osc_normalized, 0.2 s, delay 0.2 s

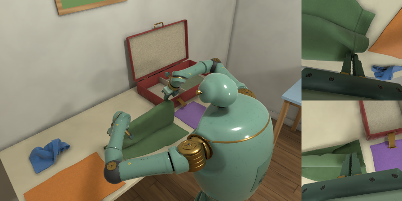R 518 -134 228, 48 -6 -88, -12 -99 1, 4. L 587 243 129, 46 -5 -89, 12 99 1, 6. Base. Camera -220 790 1037, 56 -60 -57, -75 -66 -4

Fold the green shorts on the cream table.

[-0.088, 0.006, -0.127, -0.004, -0.007, 0.001, 1.00, -0.016, 0.006, -0.055, -0.008, -0.060, -0.001, 0.89, 0.000, 0.000, 0.000]
